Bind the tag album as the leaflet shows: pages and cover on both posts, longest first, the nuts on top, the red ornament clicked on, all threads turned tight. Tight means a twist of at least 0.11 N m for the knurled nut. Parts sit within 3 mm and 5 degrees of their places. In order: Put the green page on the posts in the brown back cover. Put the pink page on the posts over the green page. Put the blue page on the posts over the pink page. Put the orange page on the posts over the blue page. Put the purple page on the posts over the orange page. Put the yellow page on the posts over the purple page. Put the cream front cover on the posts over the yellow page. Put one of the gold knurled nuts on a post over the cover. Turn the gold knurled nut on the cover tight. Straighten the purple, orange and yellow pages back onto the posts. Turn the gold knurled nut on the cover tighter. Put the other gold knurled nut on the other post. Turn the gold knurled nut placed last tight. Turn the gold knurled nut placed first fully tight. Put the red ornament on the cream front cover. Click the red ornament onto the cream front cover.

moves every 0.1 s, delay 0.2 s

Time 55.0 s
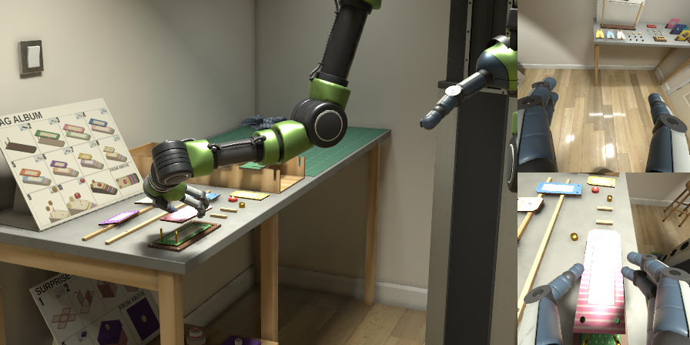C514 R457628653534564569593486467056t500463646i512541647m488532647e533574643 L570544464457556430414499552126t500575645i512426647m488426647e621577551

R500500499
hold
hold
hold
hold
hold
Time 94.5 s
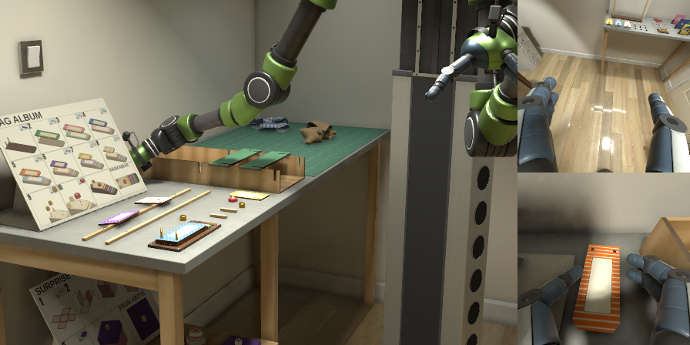C514 R390637781429557541542488590060t500462639i512538640m488538640e505566736 L587544529468556424407499538126t500575645i512426647m488426647e623577623

R501497501
hold
hold
Rt500499500
hold
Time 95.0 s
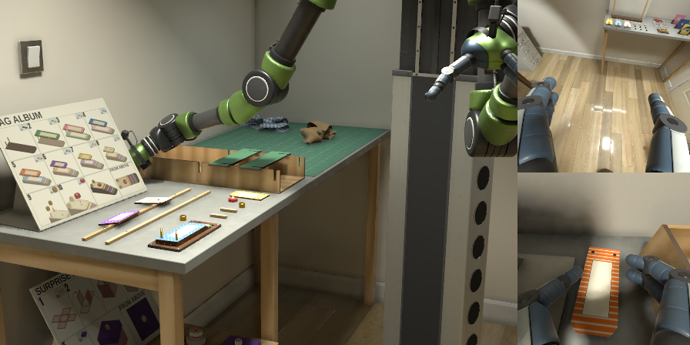C514 R389636781428557540539486591059t500462638i512538639m488538639e504566737 L587544529468556424407499538126t500575645i512426647m488426647e623577623

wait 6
R500502501499504501500t500495506i500505506m500504506
R500505502498508501500
R500507502499508501500
R501507501
hold
hold
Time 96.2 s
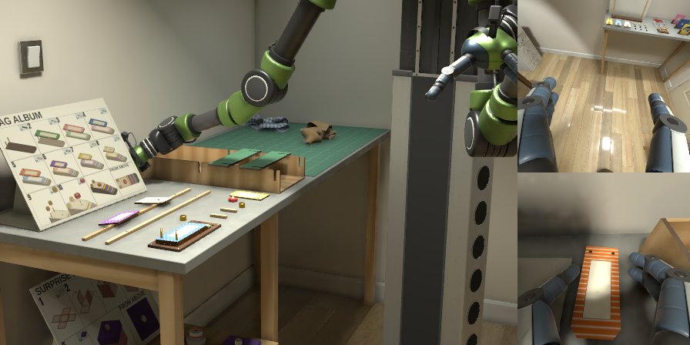C514 R389638782431557544545487588070t500456643i512543644m488542645e504565737 L587544529468556424407499538126t500575645i512426647m488426647e623577623

hold
hold
R499502502501499499500t500504495i500495494m500496494
R497503503t500512486i500487486m500488486
R496504504502498499500t500512487
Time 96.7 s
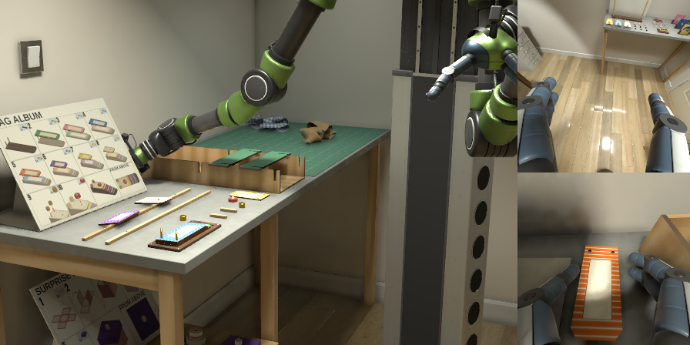C514 R389639782431557545546488588069t500456643i512543645m488542645e503565737 L587544529468556424407499538126t500575645i512426647m488426647e623577623

R496503504t500511491i500490491m500490491
R497501503t500510497i500491497m500491497
R498501502t500501498i500500499m500500499
Rt500504497i500499499m500497498
Rt500507495i500499498m500494496
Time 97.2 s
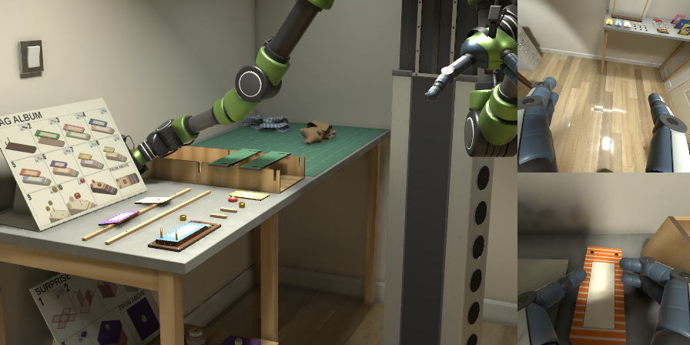C514 R387640783431557544545486588042t500469631i512526631m488530632e500562739 L587544529468556424407499538126t500575645i512426647m488426647e623577623

Rt500508496i500496498m500493497
Rt500509497i500495498m500491497
Ri500497499
Rm500489498
Rm500489497
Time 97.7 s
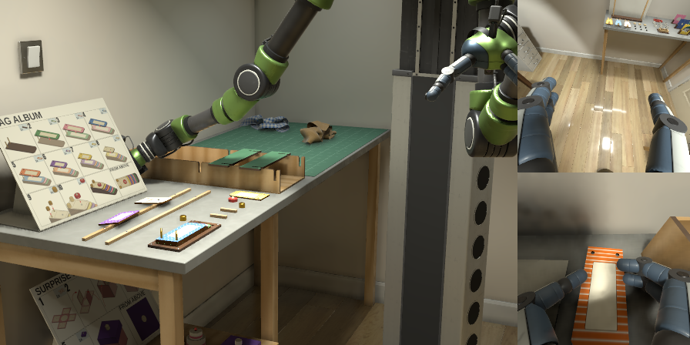C514 R386640783431557544545485588040t500470629i512523628m488532631e498562739 L587544529468556424407499538126t500575645i512426647m488426647e623577623

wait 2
R500497501
R500493501
R498489502
R497486503
R495483504500500500500
R495481505
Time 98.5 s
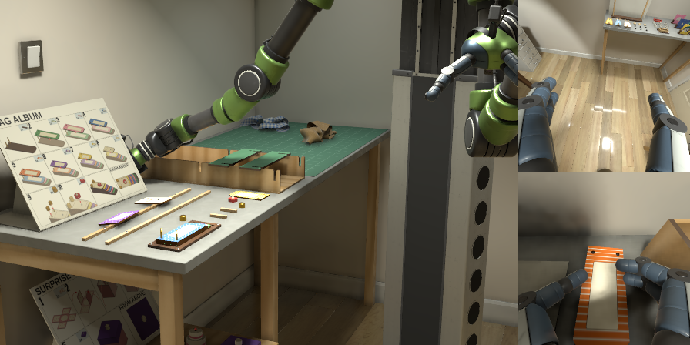C514 R386639783431557544545485588039t500471629i512523628m488532631e499562739 L587544529468556424407499538126t500575645i512426647m488426647e623577623

R495482505
R496483505
R497488503
hold
Rt500507498m500488496
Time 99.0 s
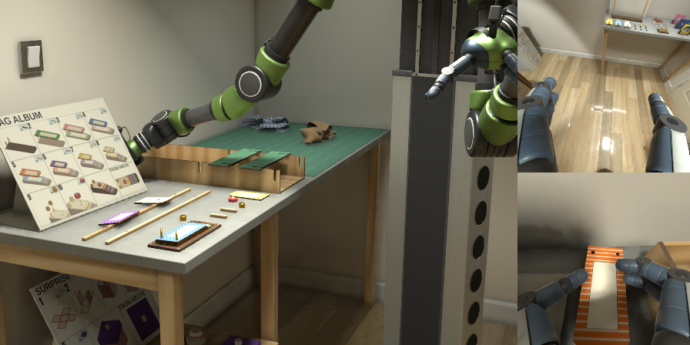C514 R384633785431557544545485588039t500471629i512523628m488532631e500562739 L587544529468556424407499537126t500575645i512426647m488426647e623577623

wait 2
R501499500
hold
R502497501
R502495501
R503491502
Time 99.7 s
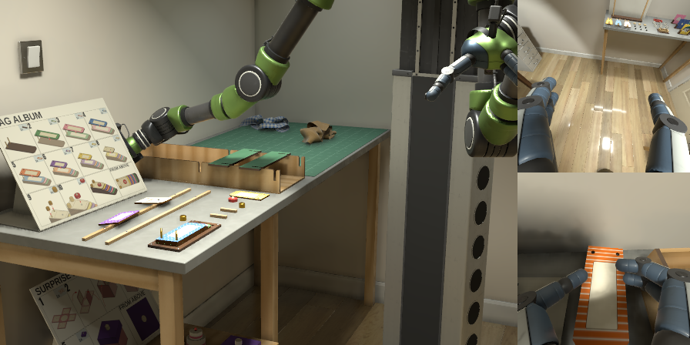C514 R383632785431557544545485588039t500471629i512523628m488532631e499562739 L587544529468556424407499538126t500575645i512426647m488426647e623577623

R505486504
R506481505
R507476507
R508473508
R509471509
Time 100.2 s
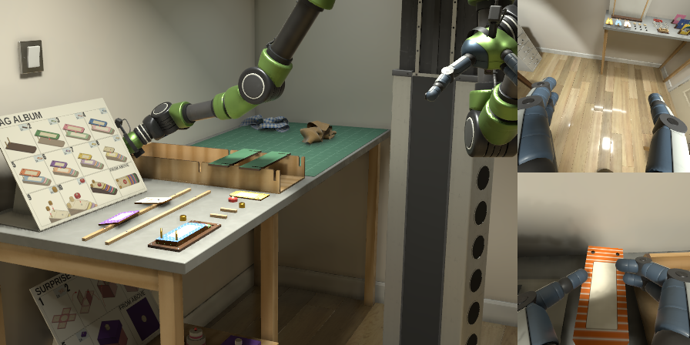C514 R384627787431557544544485588039t500471629i512523628m488532631e502564738 L587544529468556424407499538126t500575645i512426647m488426647e623577623

R509471509
R508470509
R509471509
R508470509
R509469510
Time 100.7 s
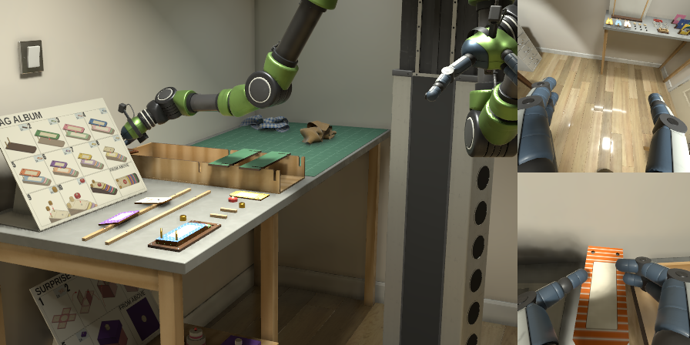C514 R387616790431557544544486588039t500471629i512523628m488532631e506566737 L587544529468556424407499537126t500575645i512426647m488426647e623577623

R509468510
R513470506500498499500
R520475498501493498500
R530482487502487497500
R541491475502480497500t500507498i500499500m500487495
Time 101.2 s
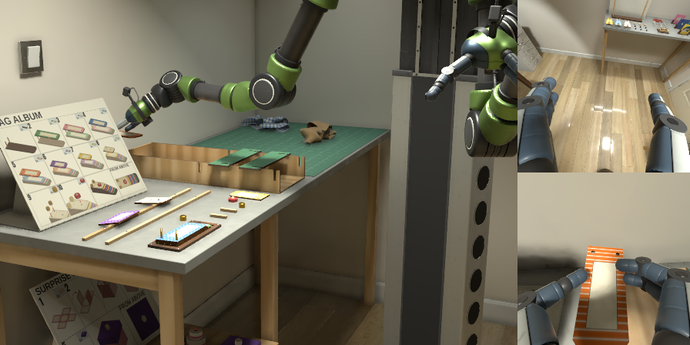C514 R391605793431558543543485589039t500471629i512523628m488532631e509568738 L587544529468556424407499537126t500575645i512426647m488426647e623577623

R548497465502477496500
R550501460501476497500
R549503456501477497500
R546505454500479498500
R541506451499480498500
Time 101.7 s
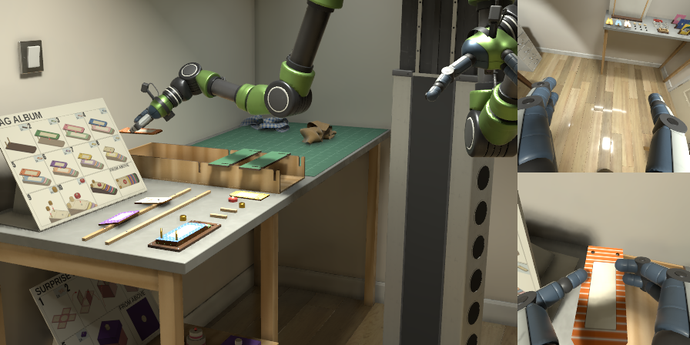C514 R407602782424560526518481597039t500470629i512522628m488532631e519572733 L587544529468556424407499537126t500575645i512426647m488426647e623577623

R537507449499481498500
R534508446499482499500
R531510443499482499500
R528511440498483499500
R524511439498483499500
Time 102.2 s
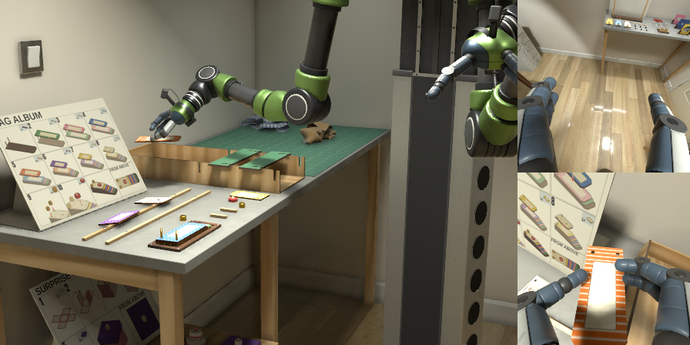C514 R422605761422562505492481598039t500470629i512522628m488532631e531576725 L587544529468556424407499537126t500575645i512426647m488426647e623577623

R522511438498483498500
R520512437499482498500
R518512437499482499500
R517513436498482499500
R517513436498482499500
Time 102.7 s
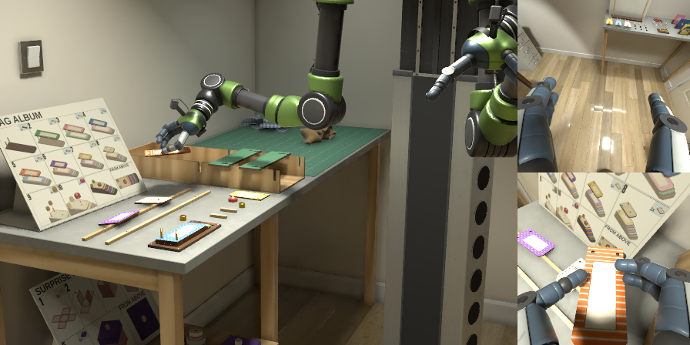C514 R431610736424564486469483593039t500470629i512522628m488532631e541578717 L587544529468556424407499537126t500575645i512426647m488426647e623577623

R517513437498482499500
R518513437499481499500
R518513438499481499500
R519513438498480499500
R519513438498480499500
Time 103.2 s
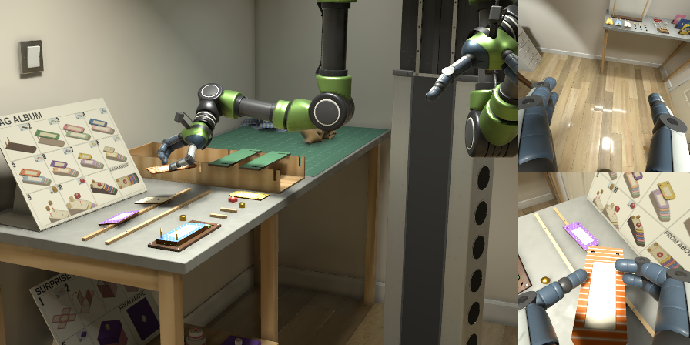C514 R437615710431564467446485583039t500470630i512522628m488532631e547578713 L587544529468557424407499537126t500575645i512426647m488426647e623577623

R519513438498480500500
R520513438498479500500
R521512438498479500500
R521512438498478501500
R521511438498478501500
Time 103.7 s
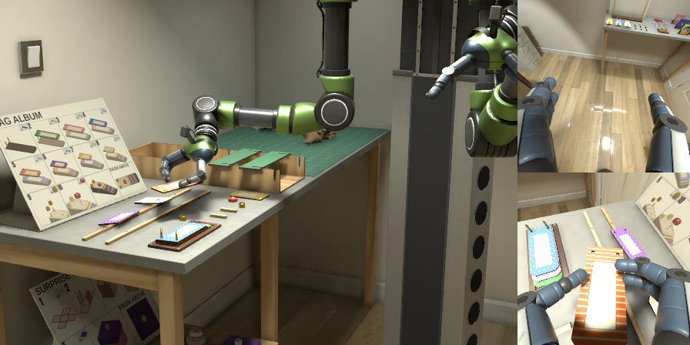C514 R445621684443564448426487566039t500470630i512522628m488532631e549578714 L587544529468556424407499537126t500575645i512426647m488426647e623577623

R521512438497478502500
R520511441497479503500
R518510448497481503500
R513508458498485503500
R508507469499490502500
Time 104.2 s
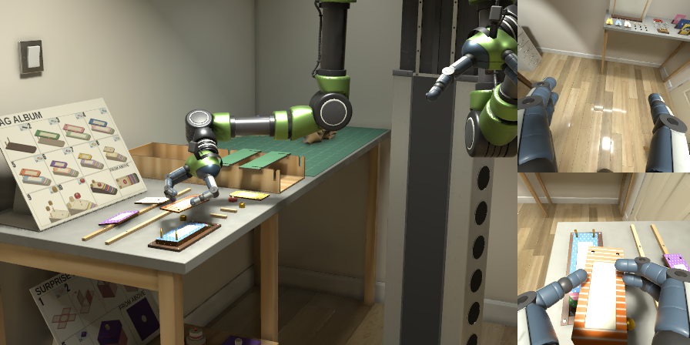C514 R453626659459561432410486542039t500470630i512522628m488531631e546578714 L587544529468557424407499537126t500575645i512426647m488426647e623577623

R504506479
R500504487
R499503494
hold
hold
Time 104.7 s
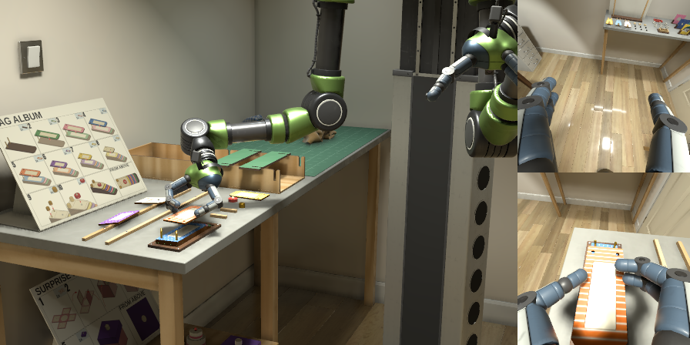C514 R456628648466560427406485532039t500470630i512522628m488532631e541578713 L587544529468556424407499538126t500575645i512426647m488426647e623577623

hold
hold
hold
hold
R500500501
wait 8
R497500493499499500500
R494500486
R491500482499498500500
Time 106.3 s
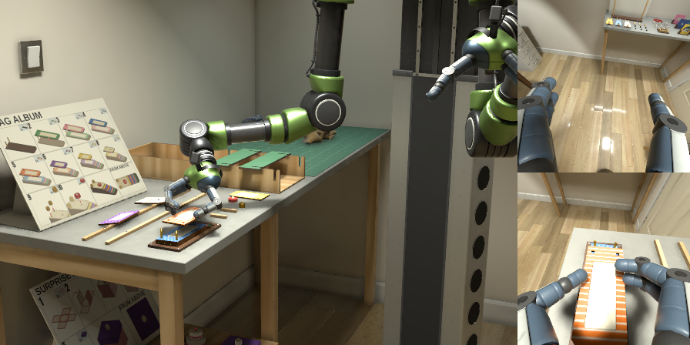C514 R455629648466559427406485532039t500470630i512522628m488532631e541578713 L587544529468556424407499538126t500575645i512426647m488426647e623577623

R492500483
R494500487
R496500492500499499500
R499501496
R500502499
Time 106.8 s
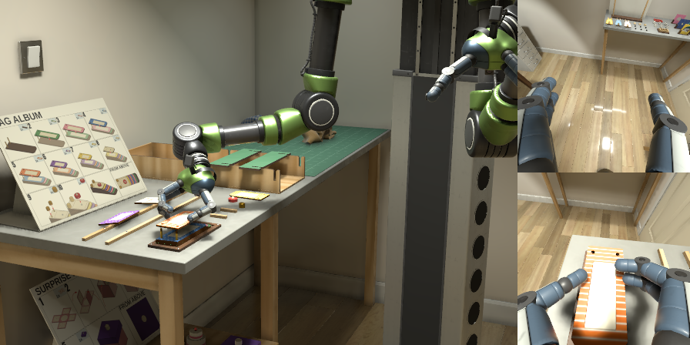C514 R452629641467559426406485530039t500470630i512522628m488532631e536577712 L587544529468557424407499538126t500575645i512426647m488426647e623577623

R500502500
R500503500
R500504501
R501505501
hold
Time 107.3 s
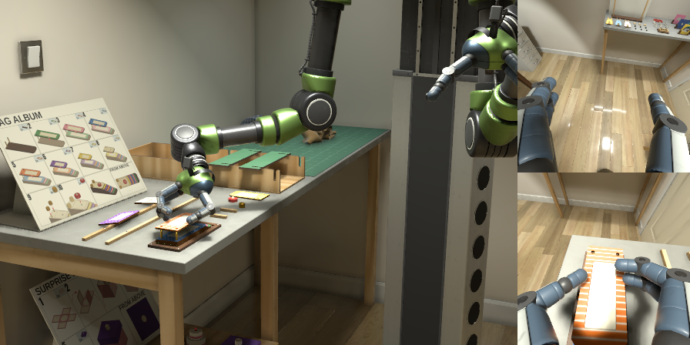C514 R452630640468559426406486530039t500470630i512522628m488532631e534577711 L587544529468556424407499538126t500575645i512426647m488426647e623577623

hold
hold
hold
R500504500
R500508500
R500511500
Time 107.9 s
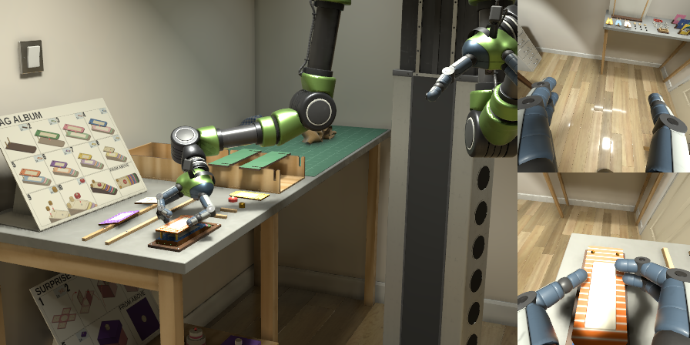C514 R452631641468559426405486529039t500470630i512522628m488532631e534577711 L587544529468556424407499538126t500575645i512426647m488426647e623577623

R501511501
R501508501t500507498i500497500m500496501
Rt500500502i500500502m500502504
Rt500500501m500502503
Rt500497502m500502502
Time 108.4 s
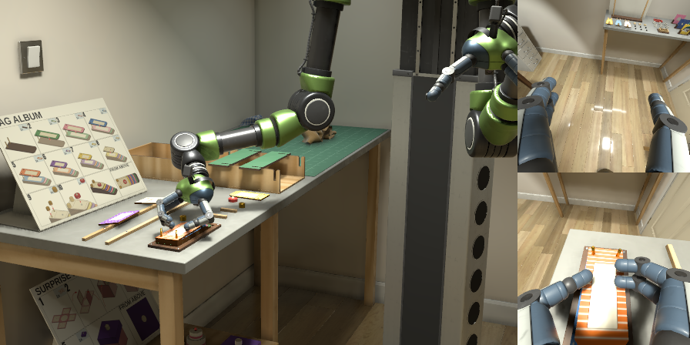C514 R452635640468559426405486529025t500478627i512522628m488520627e533577711 L587544529468556424407499538126t500575645i512426647m488426647e623577623

hold
R500499501t500491502i500508501m500510502
R500497501t500485507i500515507m500520508
R500493501m500522508
R501490500t500489506
R501485500t500496502i500503501m500502501
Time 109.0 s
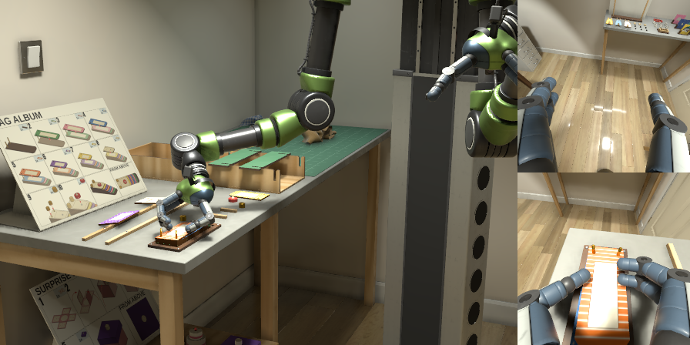C514 R452635641468559426406486530039t500472631i512528632m488528632e533577711 L587544529468556424407499538126t500575645i512426647m488426647e623577623

R501481500t500499500m500496499
R499477502500499504500m500494499
R495475506500496510500
R491477512501491519500
R485481517503485529500
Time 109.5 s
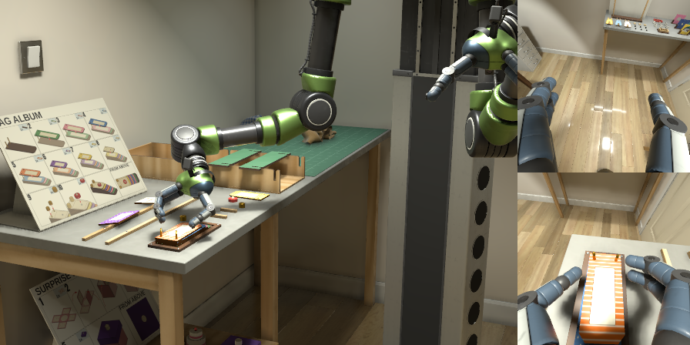C514 R452630641468559426406485529058t500462636i512536637m488538637e535577711 L587544529468556424407499538126t500575645i512426647m488426647e623577623

R481486522505480537500
R477489526506474543500
R475492528508470545500
R473495529511466546500
R472497530513464545500
